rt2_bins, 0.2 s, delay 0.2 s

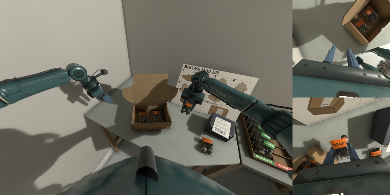R 513 -258 103, -1 0 -100, -52 -86 0, 38. L 510 208 177, 19 -34 -92, -83 -55 4, 35. Base. Head 0 43. Camera 112 -1 561, 73 0 -68, 0 -100 0

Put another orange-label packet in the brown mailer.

0 126 168 131 128 128 154 168 128 128 128 128 128 128 173 128 128 128 128 128
